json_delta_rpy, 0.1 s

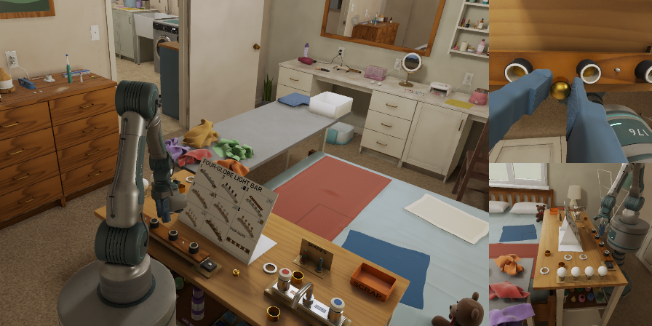R 364 198 923, -2 -11 -99, -25 -96 11, 24. Base. Camera -487 -788 1863, 72 52 -46, 62 -78 7

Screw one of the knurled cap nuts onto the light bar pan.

{"arm": {"position": {"x": 1.3, "y": 20.7, "z": -1.6}, "rotation": {"roll": 0.0, "pitch": 0.0, "yaw": 8.8}, "grip": 0.17}}
